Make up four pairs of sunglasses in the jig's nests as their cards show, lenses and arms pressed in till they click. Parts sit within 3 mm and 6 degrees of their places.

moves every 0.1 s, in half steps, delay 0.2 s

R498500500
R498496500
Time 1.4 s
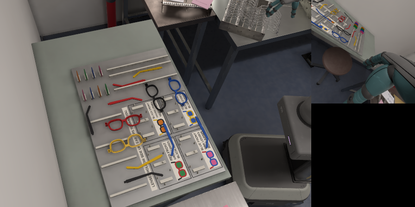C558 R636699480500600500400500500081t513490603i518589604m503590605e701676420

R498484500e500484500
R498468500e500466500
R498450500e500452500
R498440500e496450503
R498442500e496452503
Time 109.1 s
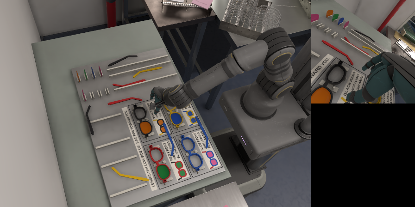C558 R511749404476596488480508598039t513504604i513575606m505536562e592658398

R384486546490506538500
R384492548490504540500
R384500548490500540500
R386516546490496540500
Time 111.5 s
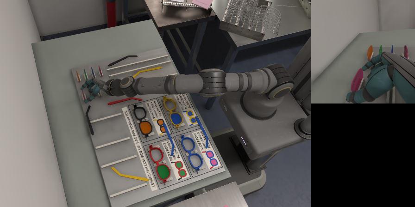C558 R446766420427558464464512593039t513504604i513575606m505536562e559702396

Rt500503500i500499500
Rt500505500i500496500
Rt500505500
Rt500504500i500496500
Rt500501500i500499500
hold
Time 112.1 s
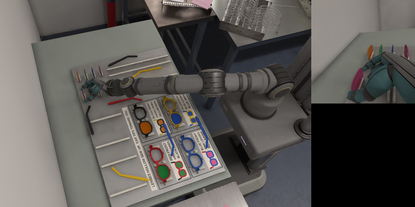C558 R446766420427558464464512593034t513507604i513572606m505536562e559703396

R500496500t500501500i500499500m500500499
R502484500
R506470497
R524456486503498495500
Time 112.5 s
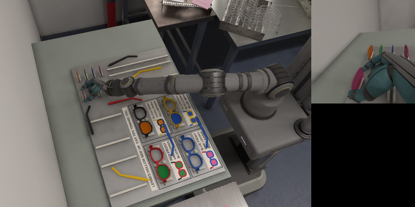C558 R446766420427558464464512593032t513509604i513570606m505537562e559702396

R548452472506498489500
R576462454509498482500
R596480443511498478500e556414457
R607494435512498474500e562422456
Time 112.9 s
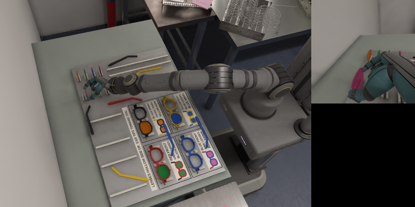C558 R452759417429561465464511593032t513509604i513570606m505537561e562694394

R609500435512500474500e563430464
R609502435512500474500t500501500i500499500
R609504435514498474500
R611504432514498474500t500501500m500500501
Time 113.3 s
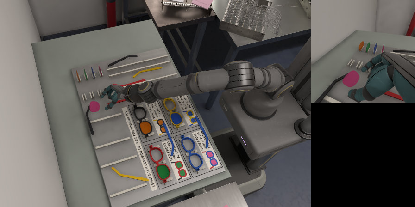C558 R474758404441575470465509593031t513509604i513570606m505537561e576677385

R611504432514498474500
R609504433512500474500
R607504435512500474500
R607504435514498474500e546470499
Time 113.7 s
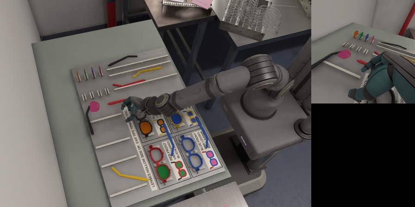C558 R491758394452584476465507593030t513510604i513569606m505536562e584669384

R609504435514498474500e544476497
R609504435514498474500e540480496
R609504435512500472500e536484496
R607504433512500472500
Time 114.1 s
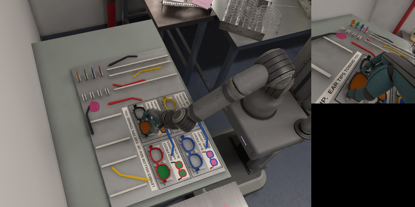C558 R512759382466592483465505594030t513510604i513569606m505536562e593663384

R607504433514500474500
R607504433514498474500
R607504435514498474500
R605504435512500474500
